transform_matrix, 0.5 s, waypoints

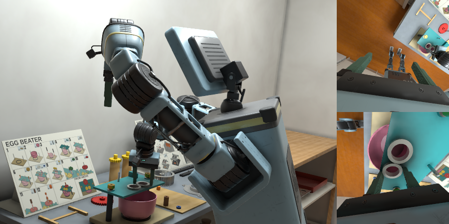R 409 -210 975, 5 -25 -97, 98 18 0, 53. L 406 161 1332, 0 0 -100, 0 -100 0, 110. Base. Camera -104 1510 1544, 24 -96 -16, -96 -26 9
right matrix: -0.169 0.984 0.048 0.409 0.951 0.175 -0.255 -0.210 -0.259 0.003 -0.966 0.975; gripper: 0.053
left matrix: 1.000 0.001 0.001 0.406 0.001 -1.000 0.000 0.161 0.001 0.000 -1.000 1.332; gripper: 0.110
base: 0.000 0.000 0.000

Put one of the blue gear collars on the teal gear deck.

right matrix: -0.168 0.985 0.048 0.409 0.951 0.175 -0.255 -0.210 -0.260 0.003 -0.966 0.994; gripper: 0.060
